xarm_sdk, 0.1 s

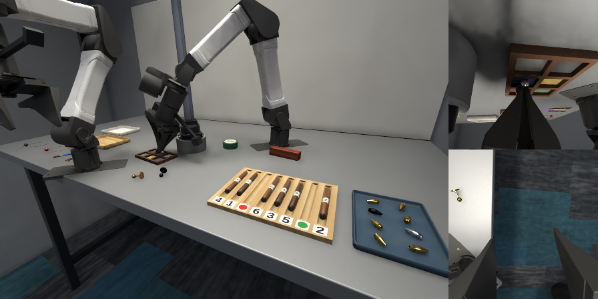R 234 -300 166, 29 19 -94, 85 -50 17, 75. L 29 -100 23, -36 -45 -81, 61 -77 16, 2. Camera 688 -72 238, -91 25 -33, 27 96 -2
right.set_servo_cartesian([234.3, -300.3, 166.2, 169.9, -17.8, 62.8])
right.set_gripper_position(850)
left.set_servo_cartesian([29.5, -100.0, 22.7, 169.0, 34.1, 32.1])
left.set_gripper_position(22)

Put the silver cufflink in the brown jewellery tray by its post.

right.set_servo_cartesian([234.4, -300.3, 166.2, 169.9, -17.8, 62.8])
left.set_servo_cartesian([30.4, -99.1, 20.0, 168.5, 37.9, 31.7])
left.set_gripper_position(1)
